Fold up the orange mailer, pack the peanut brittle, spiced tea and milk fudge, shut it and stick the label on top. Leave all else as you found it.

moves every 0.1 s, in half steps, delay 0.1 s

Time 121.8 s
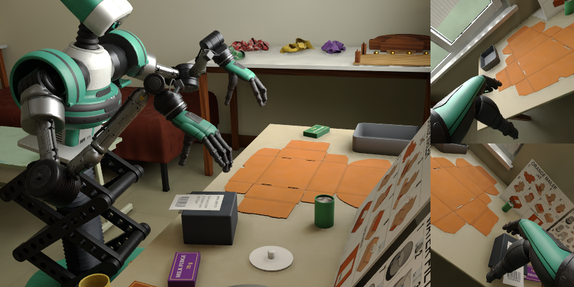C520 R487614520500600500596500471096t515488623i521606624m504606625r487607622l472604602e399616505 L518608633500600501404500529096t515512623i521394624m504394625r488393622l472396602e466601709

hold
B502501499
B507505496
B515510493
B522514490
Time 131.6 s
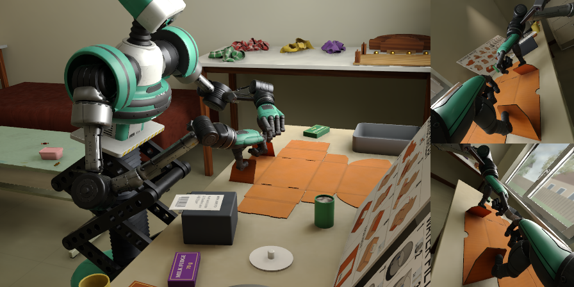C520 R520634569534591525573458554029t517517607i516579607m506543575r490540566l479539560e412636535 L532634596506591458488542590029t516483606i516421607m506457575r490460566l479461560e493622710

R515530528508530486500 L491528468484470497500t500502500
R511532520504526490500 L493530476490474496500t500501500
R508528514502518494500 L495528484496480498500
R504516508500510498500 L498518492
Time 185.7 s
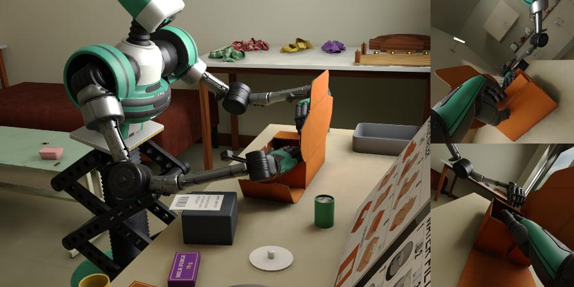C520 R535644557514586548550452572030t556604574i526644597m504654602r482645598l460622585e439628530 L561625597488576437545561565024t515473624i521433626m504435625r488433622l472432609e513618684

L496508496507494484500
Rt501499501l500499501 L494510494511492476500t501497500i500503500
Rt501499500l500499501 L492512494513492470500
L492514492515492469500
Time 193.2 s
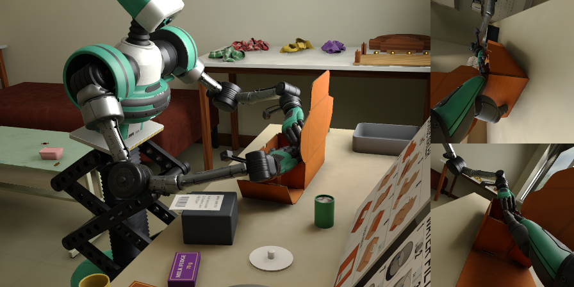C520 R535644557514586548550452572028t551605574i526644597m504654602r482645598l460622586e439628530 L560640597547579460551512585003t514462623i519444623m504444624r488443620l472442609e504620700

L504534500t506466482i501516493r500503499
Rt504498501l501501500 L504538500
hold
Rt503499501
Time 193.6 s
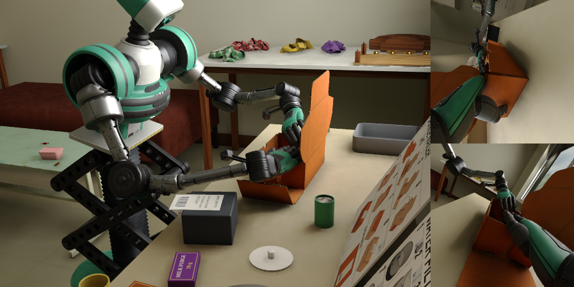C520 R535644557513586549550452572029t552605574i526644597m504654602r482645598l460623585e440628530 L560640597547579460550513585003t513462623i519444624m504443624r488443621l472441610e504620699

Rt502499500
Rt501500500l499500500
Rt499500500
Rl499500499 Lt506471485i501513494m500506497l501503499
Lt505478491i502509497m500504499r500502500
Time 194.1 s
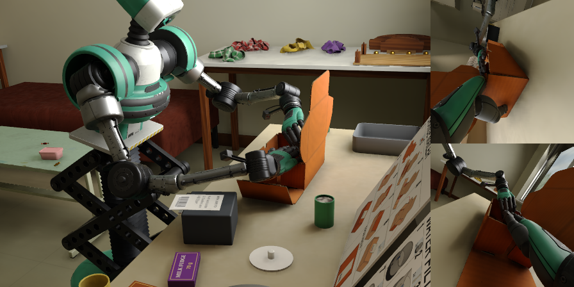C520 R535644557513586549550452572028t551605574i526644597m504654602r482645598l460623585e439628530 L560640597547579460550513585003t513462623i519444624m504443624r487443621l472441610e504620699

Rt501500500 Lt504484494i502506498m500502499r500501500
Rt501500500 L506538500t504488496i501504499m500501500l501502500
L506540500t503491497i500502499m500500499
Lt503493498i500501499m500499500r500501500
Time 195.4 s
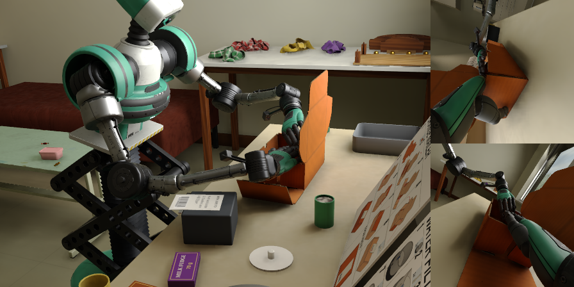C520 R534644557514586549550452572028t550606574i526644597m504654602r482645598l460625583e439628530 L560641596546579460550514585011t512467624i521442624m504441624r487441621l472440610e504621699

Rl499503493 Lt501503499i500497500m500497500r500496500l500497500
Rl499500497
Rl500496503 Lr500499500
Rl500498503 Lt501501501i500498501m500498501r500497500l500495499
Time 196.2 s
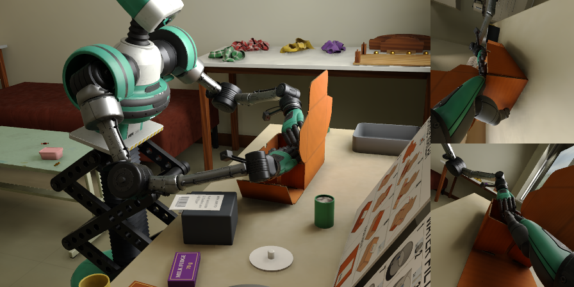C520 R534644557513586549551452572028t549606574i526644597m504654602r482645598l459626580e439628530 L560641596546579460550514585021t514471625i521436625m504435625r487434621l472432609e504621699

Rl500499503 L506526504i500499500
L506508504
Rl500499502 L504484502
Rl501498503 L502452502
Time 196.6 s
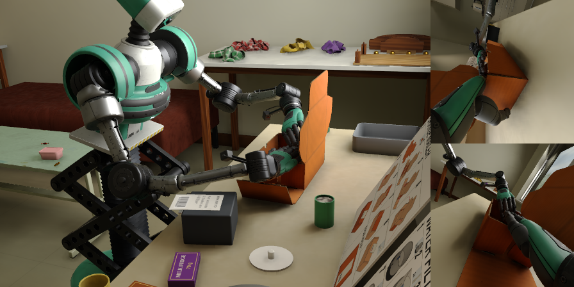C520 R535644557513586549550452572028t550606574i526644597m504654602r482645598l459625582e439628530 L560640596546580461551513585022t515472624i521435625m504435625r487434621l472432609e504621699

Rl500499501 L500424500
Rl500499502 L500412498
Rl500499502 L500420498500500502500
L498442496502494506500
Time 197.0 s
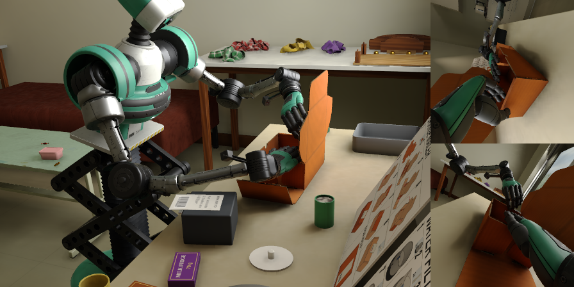C520 R535644557514586548550452572028t550606574i526644597m504654602r482645598l460624583e439628530 L560625596547578459551513585022t515472624i521435625m504435625r487434621l472432609e508617700

Rl500498502 L496466492504488512500
Rl501497503 L494484488509482518500
L490494486511478522500
Rl500500499 L487500484511476524500
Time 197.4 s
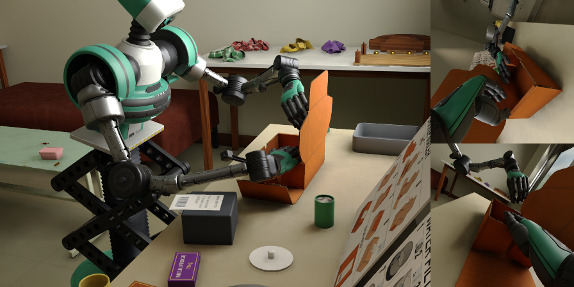C520 R535644557514586548550452572028t550605574i526644597m504654602r482645598l461621587e439628530 L558618595542585469539514591022t515472624i521435625m504435625r487434621l472432609e513613696

L487500484511476526500
L489498484511474526500
Rl499500500 L489500484511474526500
L489500484511474526500
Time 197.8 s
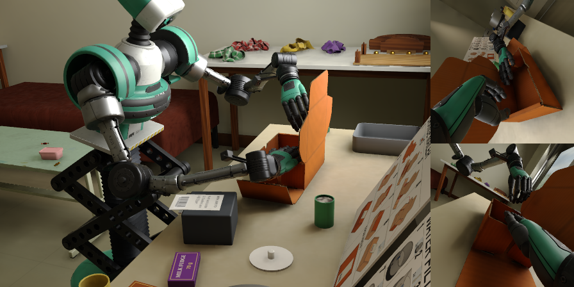C520 R535644557513586548550452572028t550606574i526644597m504654602r482645598l460622585e439628530 L555618592530594482519513597022t515472624i521435625m504435625r487434621l472432609e516612690

L490500486511474526500
L490500486511474526500
Rt502500500 L488500486511474526500
L489500484511476526500
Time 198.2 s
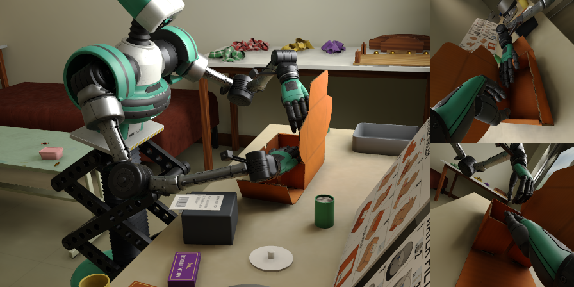C520 R535644557513586548550452572028t550606574i526644597m504654602r482645598l460622585e439628530 L552618590516598492500508600022t515472624i521435625m504435625r487434621l472432609e518611685

Rl500500501 L492500486509478524500
Rt499500500 L494500490507482518500
Rt498500500l500501500 L496502494506488512500
Rt499500500l500501499 L498500496504494506500
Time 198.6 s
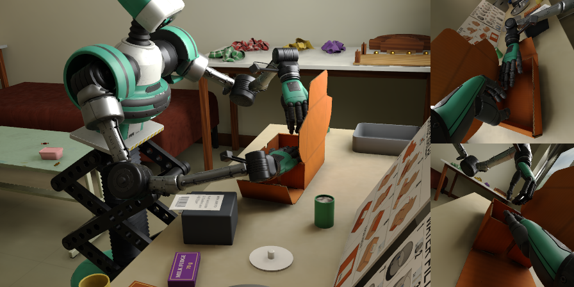C520 R535644557514586548550452572028t551606574i526644597m504654602r482645598l460623585e439628530 L550618588501600499485501599022t515472624i521435625m504435625r487434621l472432609e520610680

Rt503498500
Rt505498500
hold
hold
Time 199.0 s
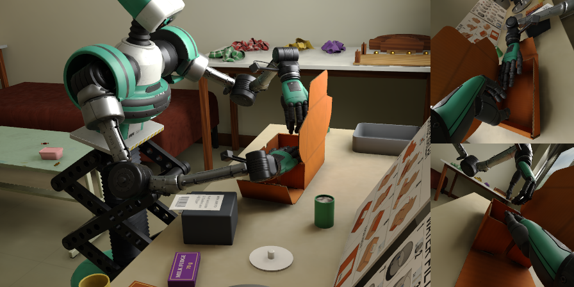C520 R535644557514587548550452572028t550606574i526644597m504654602r482645598l460624584e439628530 L550617588500600501483499599022t515472624i521435625m504435625r487434621l472432609e520609679

R494498498t503499501
R490480494
R488454486500500500500t501499501l500499500
R483432479498502498500t502500500l500500499 L500502500
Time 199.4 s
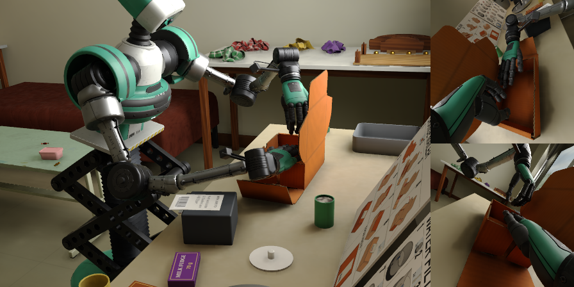C520 R533640555513587548551452572029t553604575i526644597m504654602r482645598l460624585e438628529 L550618588500600501483499599022t515472624i521435625m504435625r487434621l472432609e520610678

R475424465494504498500 L498520498
R468424453490504496500t502500500l500501499 L496544494
R466426445488506496500t501500500 L494568490
R466428443486506494500l500502498 L494582488
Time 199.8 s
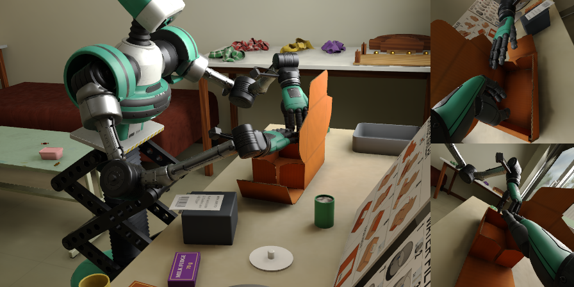C520 R529626548516589543551455573030t555604575i526644597m504654602r482645598l460622586e436625524 L549623587500600501483499599022t515472624i521435625m504435625r487434621l472432609e519611679

R468434443486506494500t499500500l499502498 L494584488
R470438449486506496500 L494572488498500500500
R477452461490504498500t501500500 L496554492
R483468473494502498500t501500500l500499500 L498538496
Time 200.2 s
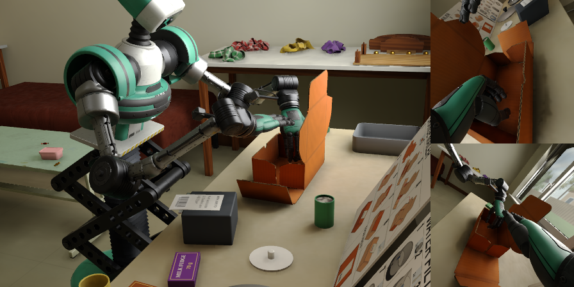C520 R522611535522592532554461575030t555604575i526644597m504654602r482645598l460624584e432618515 L548641584500600500484499599022t515472624i521435625m504435625r487434621l472432609e514618680

R492484486 L500530500
R498494496498500500500l501499501 L500526500
Rt501500500 L500522502
hold
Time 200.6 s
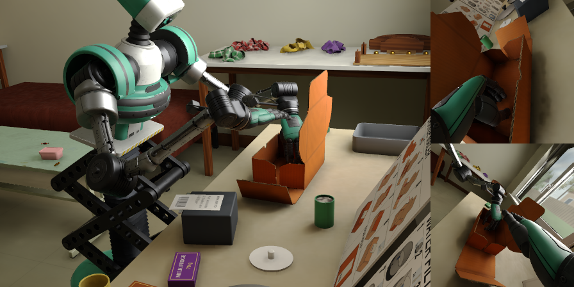C520 R520609533522593530554462576030t556604574i526644597m504654602r482645598l460623585e431617514 L548643584500600500483500599022t515472624i521435625m504435625r487434621l472432609e513619681

Rt499500500
Rt497501500
hold
Rt496502500
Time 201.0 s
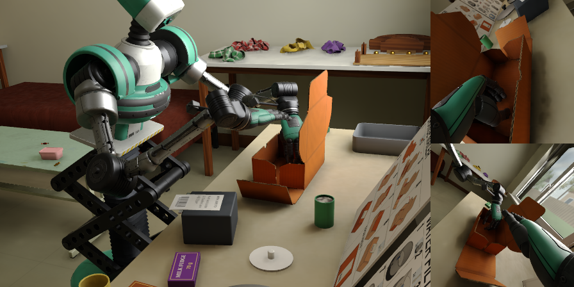C520 R521609533522593530554462576030t555604575i526644597m504654602r482645598l461623585e431617514 L548643584500600500483500599022t515472624i521435625m504435625r487434621l472432609e513619680

Rt501500500
R504500498 Lt501499501
hold
Rt502499500
Rt501500500
hold
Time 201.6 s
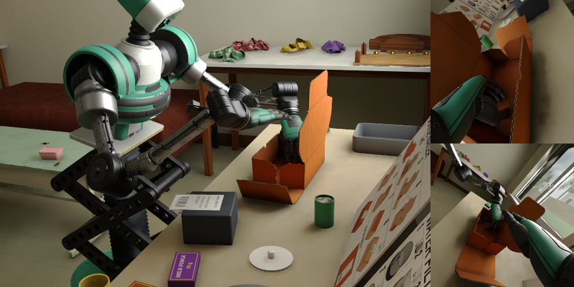C520 R521609533522593530554462576030t556604574i526644597m504654602r482645598l461623585e431617514 L548643584500600500484500599022t515472624i521435625m504435625r487434621l472432609e513619680

Rt502498501i500498502m500499501
Rt515485509i498490510m500493507r501498502
Rt521458527i497481517m500479516r502489510l501497504
Rt504429542i496473521m500467519r503483515l505492510
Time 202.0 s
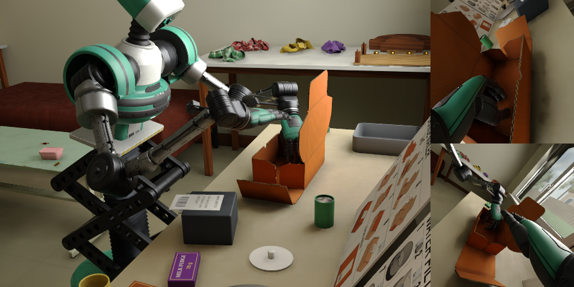C520 R521609533522593530554462576032t565596579i525638603m504650606r483644599l461623585e431617514 L548643584500600501484499599022t515472625i521435625m504435625r487434621l472432609e513619680

Rt465410543i496474517m500465515r504468520l509484515
Rt440421525i498480510m500475508l510484513
Rt450452508i499489505m500485504r502480509l507490508
Rt473477497m500493501r501492503l503497503
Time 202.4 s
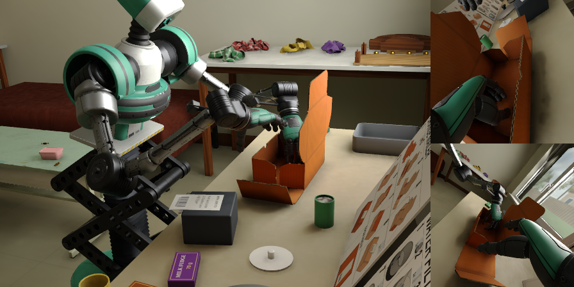C520 R521609533522593530554462576093t532502626i521608623m504611624r487612620l470607600e431617514 L548643584500600501484499599022t515472625i521435625m504435625r487434621l472432609e513619680

Rt490492498l501499501
Rt496496499
R502504496t498508501i500494501m500495500r500494500l501496503
R502508492502498500500t500515501i500489501m500489500r500489500l501491505
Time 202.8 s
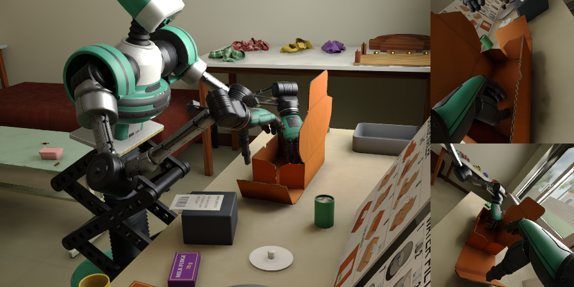C520 R521609533522593530554462576096t515488623i521606624m504606625r487607622l471605602e431617514 L548643584500600501484499599022t515472625i521435625m504435625r487434621l472432609e513619680

R502514486502496500500t500513501i500488501m500487500r500488500
R499518482502494500500t500509500i500488500m500487500r500489500l501493503
R497520478502494498500t500505500i500488500m500488500r500488500l501491503
R497526474504492498500t500501499i500488500m500488500r500488500l500491503
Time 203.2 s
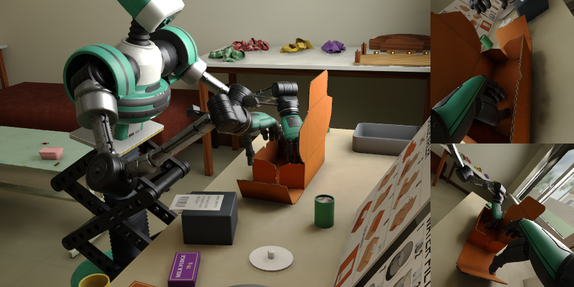C520 R520612530522592532551461577072t515504627i521590625m504591625r488592622l473595607e431617514 L548643584500600501484499599022t515472625i521435625m504435625r487434621l472432609e513619680

R497530470504490498500t500501498i500488500m500488500r500488500l500490502
R497532466504490498500t500506499i500488500m500488500r500488500l500488501
R497532466504490498500t500510500i500490500m500489500r500489500l500489500
R497528470504490500500t500511500i500495500m500495500r500495500l500491499
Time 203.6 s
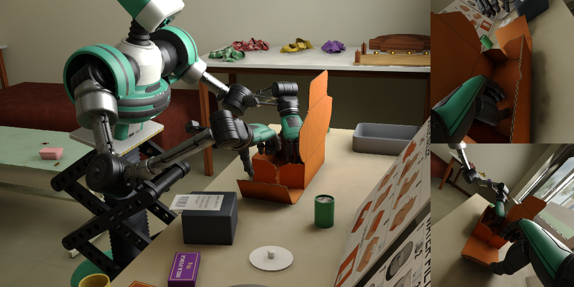C520 R519617525521591536546458579056t515506625i521577626m504578625r488579622l473583610e431617515 L548643584500600501484499599022t515472625i521435625m504435625r487434621l472432609e513619680

R499526478504492500500t500512500i500497500m500496500r500496500l500497500 Lt501500500
R501526484502494500500t500502500m499500500l500497500
R504528492502496500500t500508499i500493499m500496500
R504526498500496500500t500501500i500499500m500499500
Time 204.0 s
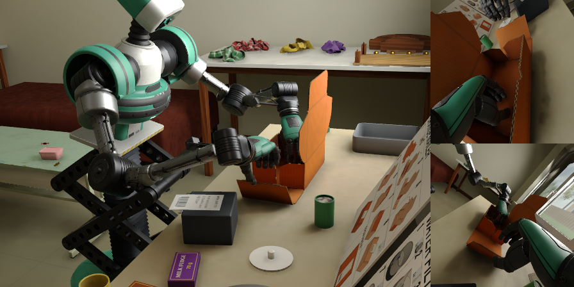C520 R518622520520590540541455580038t515518624i521571625m504571625r488572622l473575609e432617515 L548643584500600501484499599022t515472624i521435625m504435625r487434621l472432609e513619680

R506526502t500504500i500499500
R506524506t501516497i500495499m500497499
R508524510t500502500i500502500m500501500
R508524512500500500500 Lt500499500
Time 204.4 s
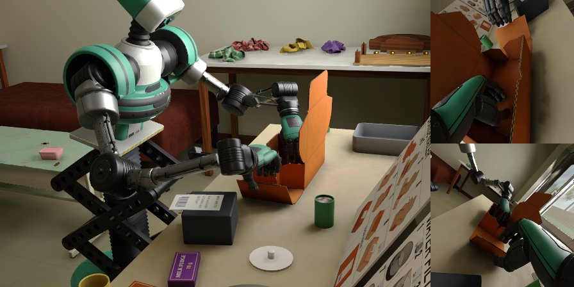C520 R519628521519589540539455580024t516528623i521566625m504569625r488571622l472573609e433618516 L548643584500600500484500599022t515472624i521435625m504435625r487434621l472432609e513619680

R508522510 Lt500499500
R506520510 Li500499500
R506518510t500499500
R506516508
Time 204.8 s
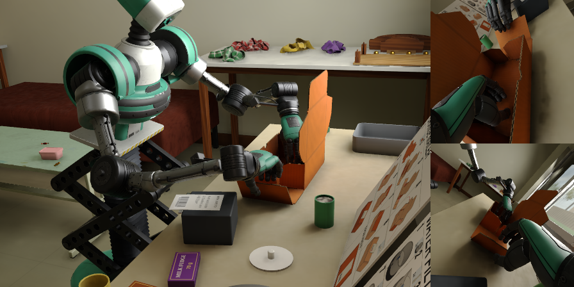C520 R520632524520589540539455580033t515523624i521570625m504571625r488571622l472573609e433620517 L548643584500600500484500599022t515472624i521435625m504435625r487434621l472432609e513619680

R506512504
Lt500500501
Li500499501
hold
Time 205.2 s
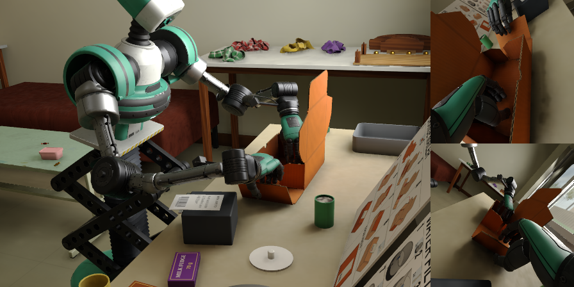C520 R521634524520589540539455580033t515523624i521570625m504571625r488571622l472573609e433620518 L548643584500600500484500599022t515472625i521435626m504435625r487434621l472432609e513619680

Li500500501
Rt500504500i500496500m500496500r500495500l500495500
hold
Rt500504500i500495500m500495500r500494500l500495500 Li500499500
Rt500504500i500495500m500495500r500494500l500495500
Rt500504500i500495500m500496500r500495500l500495500 Li500499499
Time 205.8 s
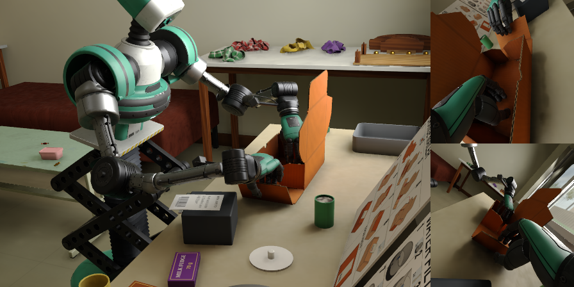C520 R521634524520589540539455580025t515526624i521567625m504567625r488566622l472568609e433620518 L548643584500600500484500599022t515472625i521435626m504435625r487434621l472432609e513619680

Ri500495500m500495500r500494500l500494500
Rt500504500i500495500m500495500r500494500l500494500 Lt501499500
Rt500504500i500495500m500495500r500494500l500494500
Rt500504500i500495500m500495500r500494500l500494500
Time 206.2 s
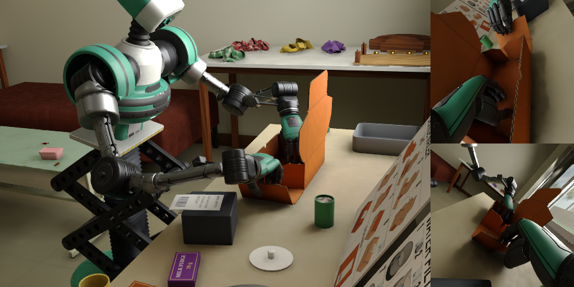C520 R521634524520589540539455580014t515531624i521560625m504560625r488558622l472561609e433620518 L548643584500600500484500599022t515472625i521434625m504435625r487434621l472432609e513619680

Rt500504500i500495500m500495500r500494500l500494500
Rt500504500i500495500m500495500r500495500l501495500
Rt500504500i500495500m500495500
Rt500504500i500496500m500496500
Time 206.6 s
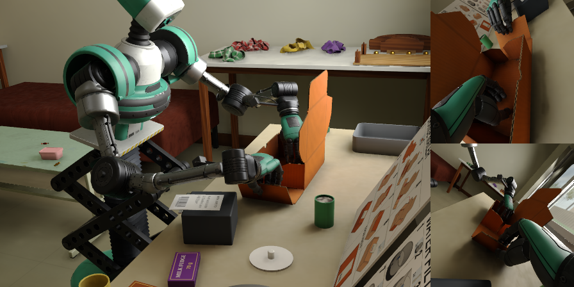C520 R521634524520589540539455580004t515536624i521554626m504554625r487552622l472554610e433620518 L548643584500600501484499599022t515472624i521434625m504435625r487434621l472432609e513619680

Rt500507498i500496498m500499499r500498499l500497500
Rt502521491i499489495m500496497r501496498
Rt504534482i498483491m500492495r501494497
R504494502498500502500t505536480i498481490m501491495
